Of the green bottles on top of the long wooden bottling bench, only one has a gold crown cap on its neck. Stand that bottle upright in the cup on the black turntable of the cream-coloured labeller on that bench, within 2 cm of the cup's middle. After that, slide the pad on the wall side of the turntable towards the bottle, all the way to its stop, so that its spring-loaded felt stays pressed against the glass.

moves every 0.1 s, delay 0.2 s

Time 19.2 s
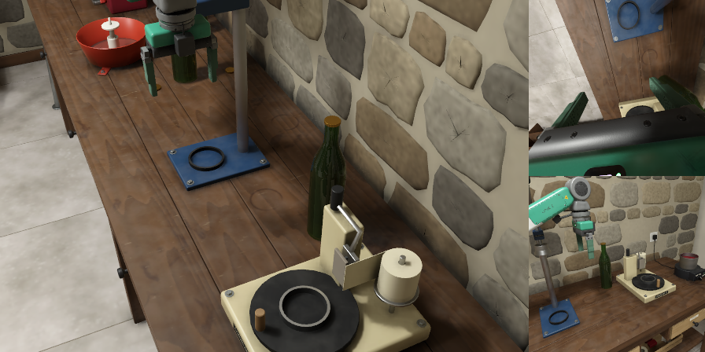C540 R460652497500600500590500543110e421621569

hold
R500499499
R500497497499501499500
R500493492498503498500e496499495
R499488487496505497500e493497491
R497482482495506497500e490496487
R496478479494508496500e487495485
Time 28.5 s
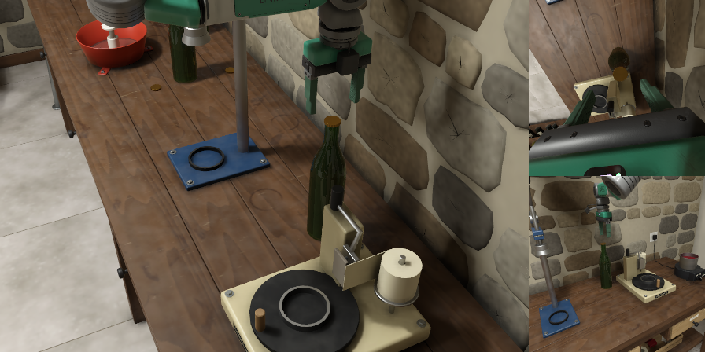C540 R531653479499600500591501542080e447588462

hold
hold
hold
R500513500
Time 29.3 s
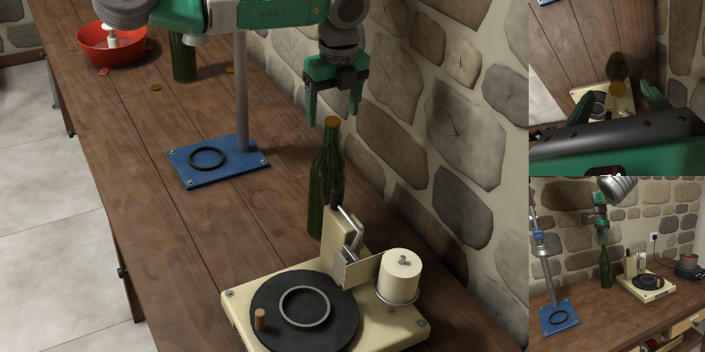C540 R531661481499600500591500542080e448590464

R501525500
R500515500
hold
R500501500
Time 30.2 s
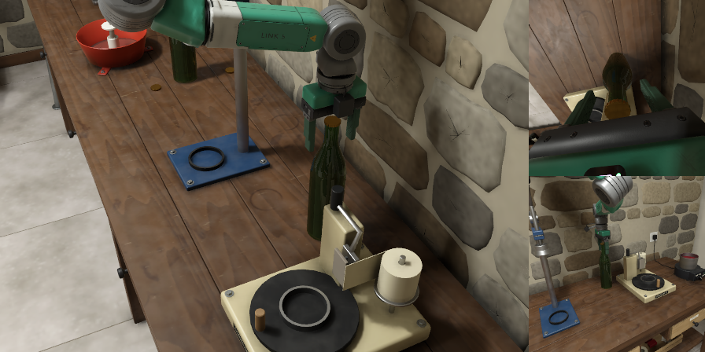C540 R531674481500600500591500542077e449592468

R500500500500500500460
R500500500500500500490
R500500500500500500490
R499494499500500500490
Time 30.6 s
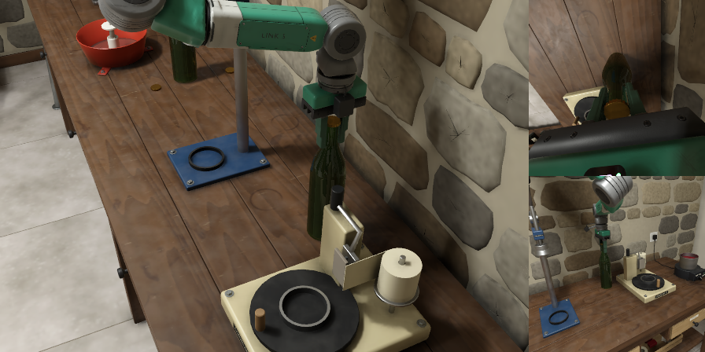C540 R532674481500600500591500542031e449592468

R498483498
R494468493
R489457487e482489482
R480452478e475486479
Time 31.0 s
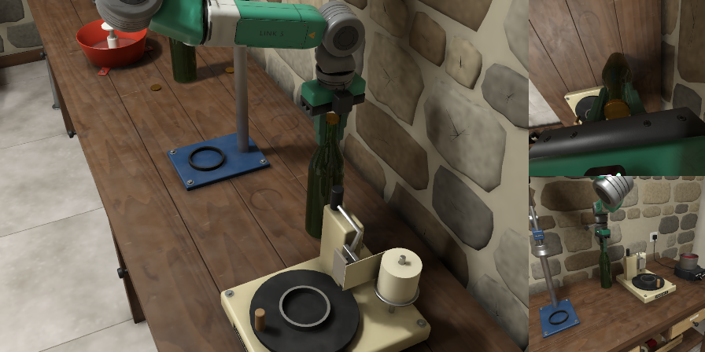C540 R531671481500600500591500542031e448592467

R473456471e468486479
R467467464e463487482
R463480459e461488485
R465489454e463487487
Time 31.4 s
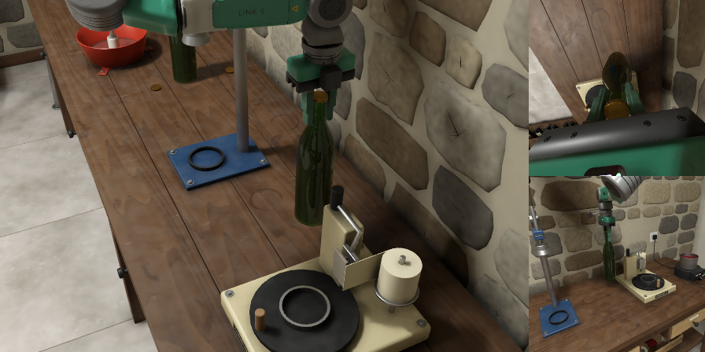C540 R522654472500600500591500542031e439588460

R470494450e469487489
R480497446e481486489
R492497443e496485488
R505496442e510485486
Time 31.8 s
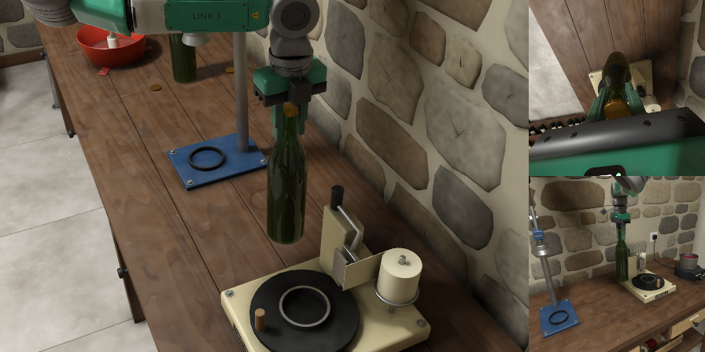C540 R509651454500600500591500542031e424583455

R513496442e520484486
R517497446e526485487
R518499453e529486490
R517501463e527490493
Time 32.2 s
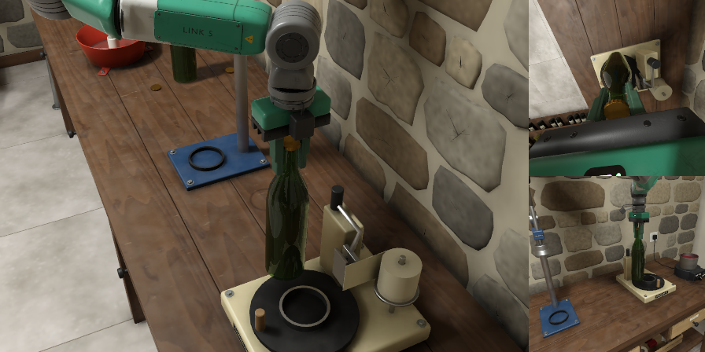C540 R511652428499600501591500542031e429576449

R514502473e523492496
R509501483e515495498
R505499492e507497499
Re502499499
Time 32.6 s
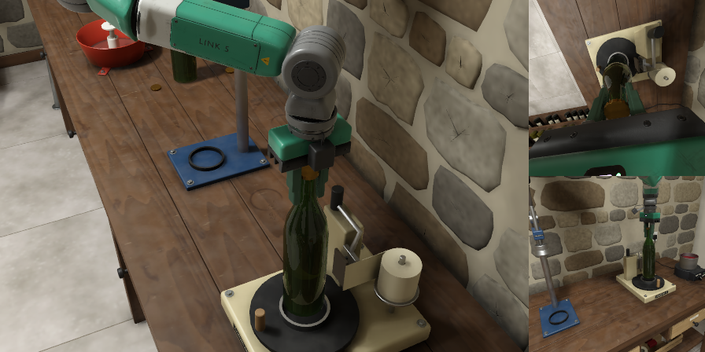C540 R516653417500600501591500542031e437573447

hold
hold
hold
hold
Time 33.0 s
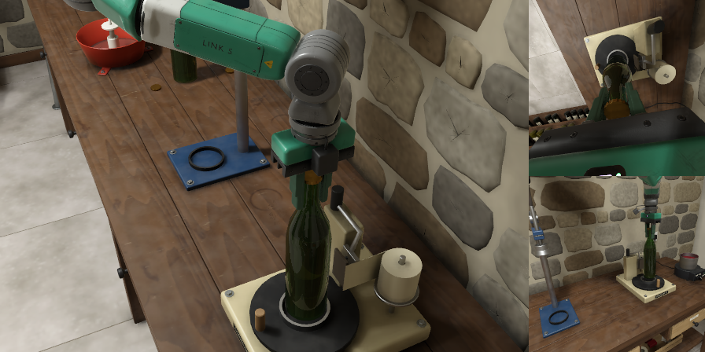C540 R517654416500600500591500542031e439573447

hold
R501500501
R501504503
R501508503
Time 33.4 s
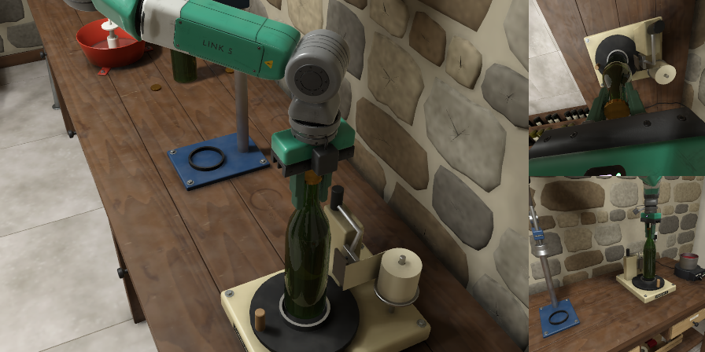C540 R517654416500600500591500542031e439573447

R501509502
R501508499
R501507499
R500505500
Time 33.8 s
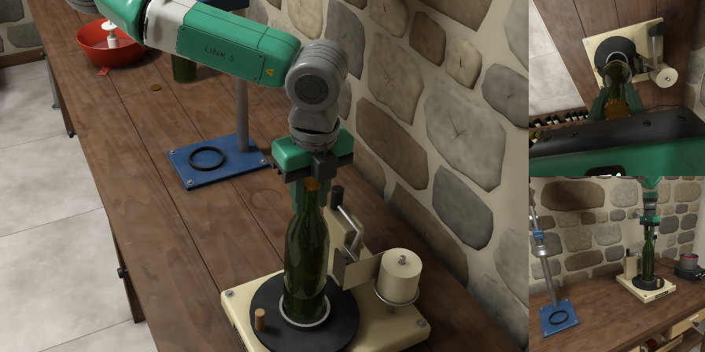C540 R517658418500600500591500542031e440575449

R500500500
hold
hold
R501501500500500500529
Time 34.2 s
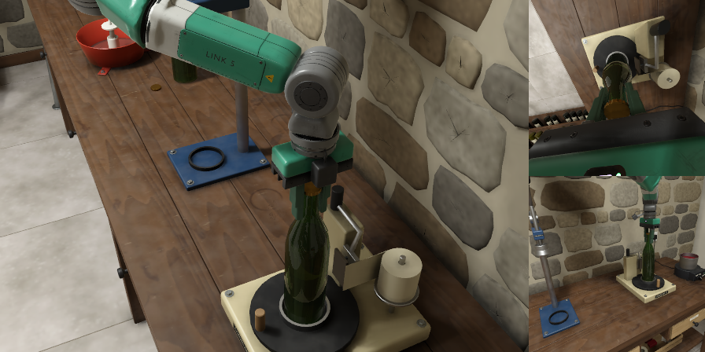C540 R517660417500600500591500542031e441575449

hold
hold
hold
R497501506
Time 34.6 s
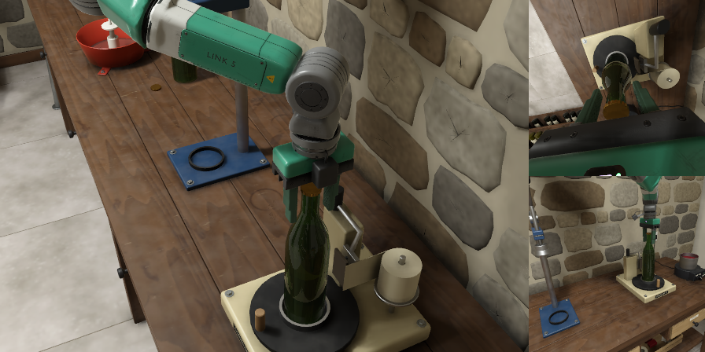C540 R517660417500600500591500542060e441576450

R491501518e483504501
R488501531
R490501540
R503503543
